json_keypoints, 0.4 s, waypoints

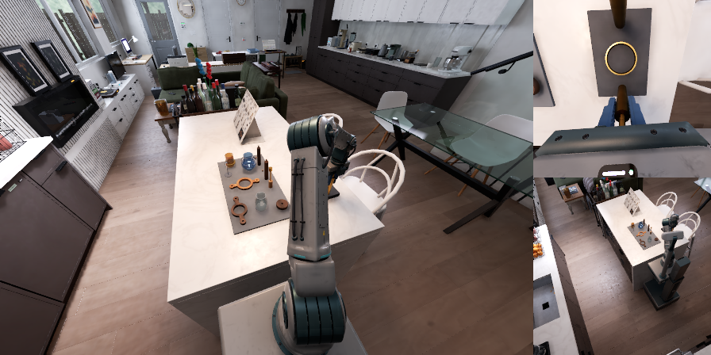R 498 -380 110, 0 0 -100, 8 -100 0, 22. Base. Head -19 42. Camera 4 122 713, 70 -24 -67, -32 -95 0
{"arm": {"points": [497.8, -380.2, 230.3, 496.7, -359.5, 110.3, 499.9, -400.9, 110.3]}, "base": [0.0, 0.0, 0.000], "head": [-0.329, 0.740]}

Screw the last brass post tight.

{"arm": {"points": [496.4, -379.2, 234.6, 503.7, -372.0, 114.6, 491.5, -387.9, 114.6]}, "base": [-0.1, 0.0, 0.000]}
